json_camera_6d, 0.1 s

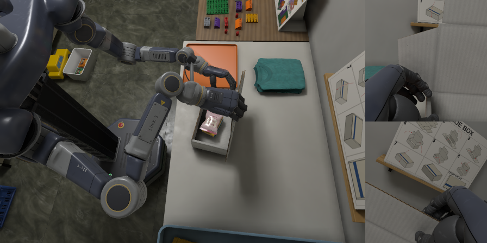R 167 -45 675, 52 29 80, 83 5 -55, 11, tips 15 33 124, 21 60 125, 4 58 125, -13 57 122, -28 59 110. L 184 -120 906, 37 89 28, -89 25 38, 29, tips 16 -26 124, 21 -69 125, 4 -70 126, -12 -70 122, -27 -72 109. Base. Camera 901, -8 -39 -92
{"right": {"position": [0.167, -0.045, 0.675], "rotation": [0.198, -0.957, 0.211, 0.831, 0.050, -0.554], "gripper": 0.011, "thumb": [0.015, 0.033, 0.124], "index": [0.021, 0.060, 0.125], "middle": [0.004, 0.058, 0.125], "ring": [-0.013, 0.057, 0.122], "little": [-0.028, 0.059, 0.110]}, "left": {"position": [0.184, -0.120, 0.906], "rotation": [-0.267, 0.391, -0.881, -0.892, 0.247, 0.379], "gripper": 0.029, "thumb": [0.016, -0.026, 0.124], "index": [0.021, -0.069, 0.125], "middle": [0.004, -0.070, 0.126], "ring": [-0.012, -0.070, 0.122], "little": [-0.027, -0.072, 0.109]}, "base": [0.000, 0.000, 0.000]}

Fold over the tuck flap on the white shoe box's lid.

{"right": {"position": [0.168, -0.046, 0.675], "rotation": [0.198, -0.957, 0.212, 0.831, 0.050, -0.554], "gripper": 0.004, "thumb": [0.015, 0.036, 0.124], "index": [0.021, 0.056, 0.125], "middle": [0.004, 0.053, 0.125], "ring": [-0.013, 0.051, 0.122], "little": [-0.028, 0.053, 0.110]}, "left": {"position": [0.185, -0.119, 0.913], "rotation": [-0.266, 0.399, -0.878, -0.893, 0.240, 0.380], "gripper": 0.041, "thumb": [0.001, -0.013, 0.123], "index": [0.021, -0.069, 0.125], "middle": [0.004, -0.069, 0.126], "ring": [-0.012, -0.070, 0.122], "little": [-0.027, -0.072, 0.109]}, "base": [0.000, 0.000, 0.000]}
